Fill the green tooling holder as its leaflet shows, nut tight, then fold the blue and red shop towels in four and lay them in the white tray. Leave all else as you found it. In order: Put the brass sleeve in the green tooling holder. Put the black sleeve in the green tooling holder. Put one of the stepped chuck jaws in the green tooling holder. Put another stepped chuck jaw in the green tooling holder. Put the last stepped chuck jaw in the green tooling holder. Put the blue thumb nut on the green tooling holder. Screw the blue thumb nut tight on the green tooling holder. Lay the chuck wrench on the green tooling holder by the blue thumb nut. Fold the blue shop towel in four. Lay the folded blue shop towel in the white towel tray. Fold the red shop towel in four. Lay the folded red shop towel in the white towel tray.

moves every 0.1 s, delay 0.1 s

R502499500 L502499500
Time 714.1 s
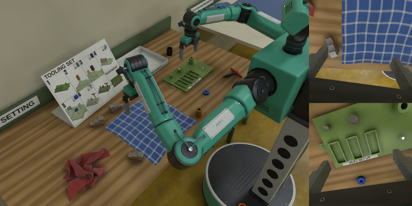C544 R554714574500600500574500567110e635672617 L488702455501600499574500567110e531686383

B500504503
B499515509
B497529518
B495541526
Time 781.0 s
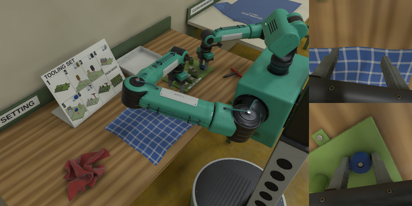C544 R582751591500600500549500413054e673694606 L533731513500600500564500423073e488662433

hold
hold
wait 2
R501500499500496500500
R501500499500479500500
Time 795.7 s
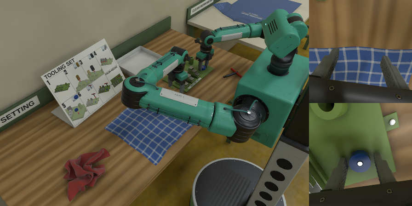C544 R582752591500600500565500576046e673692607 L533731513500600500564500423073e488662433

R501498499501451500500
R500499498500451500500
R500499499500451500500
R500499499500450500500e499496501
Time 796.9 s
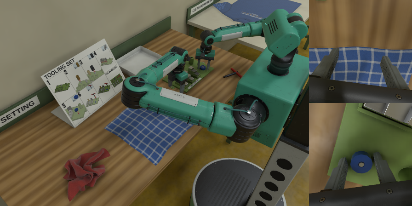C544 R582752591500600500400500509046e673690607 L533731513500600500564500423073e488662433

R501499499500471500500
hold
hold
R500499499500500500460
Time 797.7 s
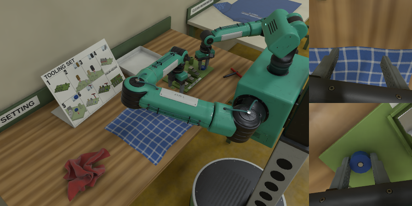C544 R582752591500600500406500465034e673689607 L533731513500600500564500423073e488662433

R501498499500522500500
R501498499500540500500
R502498499500548500500e499500500
R502498499500550500500
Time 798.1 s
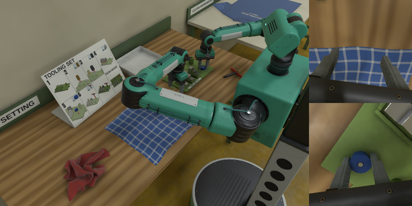C544 R582752591500600500400500505034e673690607 L533731513500600500564500423073e488662433

R502498499500550500500
R502498499500550500500
R502498499500550500500e498500500
R502498499500550500500
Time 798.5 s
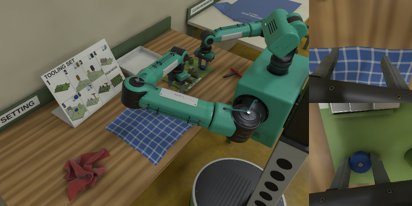C544 R581752591500600500431500573034e673691607 L533731513500600500564500423073e488662433

R502498499500550500500
R502498499500550499500
R502498498500550499500
R502498498500550500500e498501500
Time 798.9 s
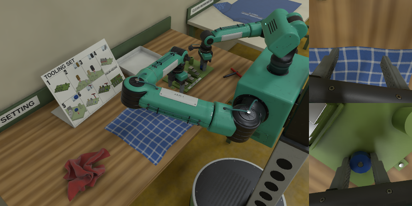C544 R581752591500600500500500600034e673692607 L533731513500600500564500423073e488662433

R502498498499550500500
R502498498499550500500
R502498498499550500500e499502500
R502498498499549500500
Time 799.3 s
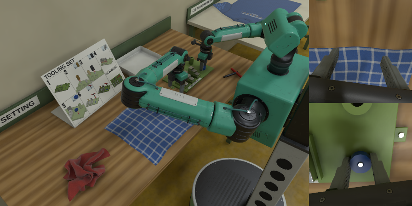C544 R581752591500600501569500572034e673692607 L533731513500600500564500423073e488662433

R502498498499549500500
R502498498499550500500e499501500
R502498498499550500500
R502498498500550500500
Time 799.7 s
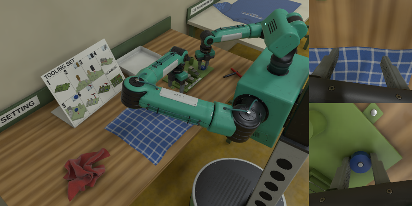C544 R582752591500600500600500506034e673693606 L533731513500600500564500423073e488662433

R502498498500550500500
R502498498500550500500e498501500
R501498498500551500500
R501498498500548500500
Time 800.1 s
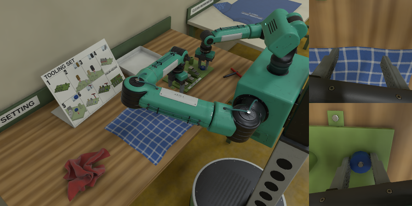C544 R582752591500600500583500444035e673694606 L533731513500600500564500423073e488662433

R502498498500531500500
hold
hold
hold
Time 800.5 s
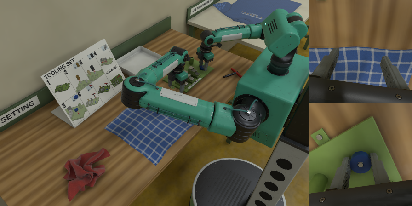C544 R582752591500600500551500414034e673695606 L533731513500600500564500423073e488662433

R501498498500502500520
hold
hold
hold
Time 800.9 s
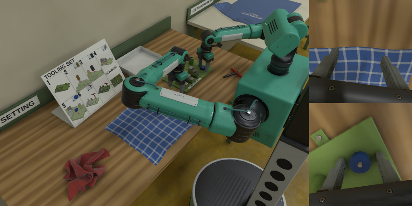C544 R582752591500600500549500413054e674695606 L533730513500600500564500423073e488662433

hold
hold
hold
R500493498
R500485498
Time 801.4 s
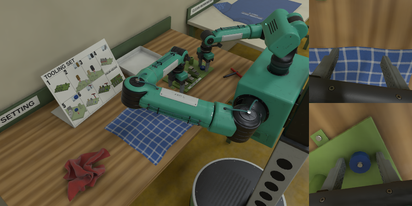C544 R582751591500600500549500413054e674695606 L533731513500600500564500423073e488662433

R500473499
R501464499500498499500e498486503
R505463499501491498500
R509468499502484498504
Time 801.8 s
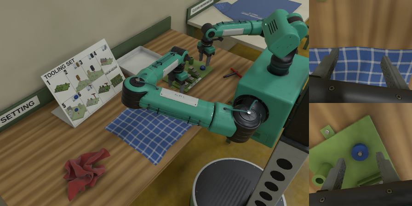C544 R583737591501600501554500416054e673689607 L533731513500600500564500423073e488662433

R512481500503476497500
R513493501504470496505
R512498502504467496500
R511499503505467497500
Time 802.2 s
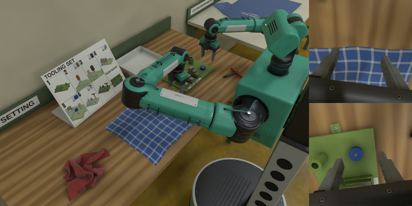C544 R588732591504600506581500441060e675687607 L533731513500600500564500423073e488662433

R510500503506467497500
R509500504506467498505
R508499504505468499500e512495497
R507499504505468500500e515495496
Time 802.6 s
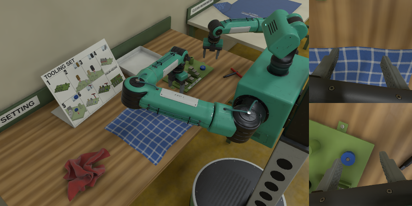C544 R592733594501599517600500494065e682686606 L533731513500600500564500423073e488662433

R507499504506467500500e517497495
R507500503506466501504e522496494
R507499502505467502500
R508498501505467503500
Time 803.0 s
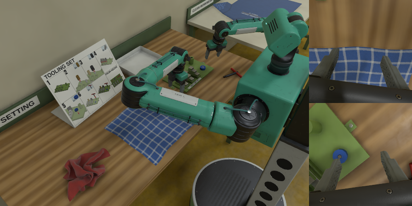C544 R595733596489597522590500544069e692684603 L533731513500600500564500423073e488662433

R509498500505467503500
R511499499505467504500
R512499497504467504500
R514499495503467505500
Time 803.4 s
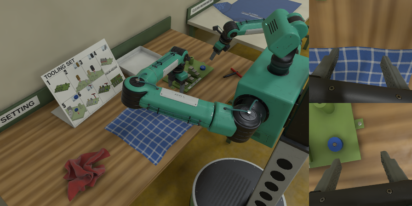C544 R600733596472594519557500582069e707681596 L533731513500600500564500423073e488662433

R517499494503467505500
R521498491502467506500
R525498488501467506500
R529498485501467506500e536488468
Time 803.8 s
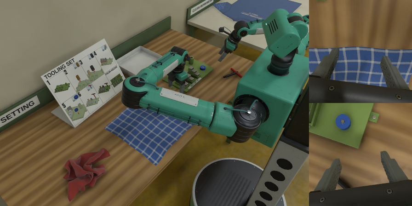C544 R607733593459591506516500599069e720677587 L533731513500600500564500423073e488662433

R535498481500467507500e534491464
R540499479499468507500e532492462
R538505479498473505500e526493468
R532512482498479504500
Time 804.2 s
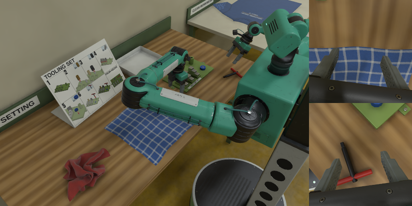C544 R625733584452586482464500593069e739672568 L533730513500600500564500423073e488662433

R520515489499487502500
R509514494500494500500
R503508497500498500500
hold
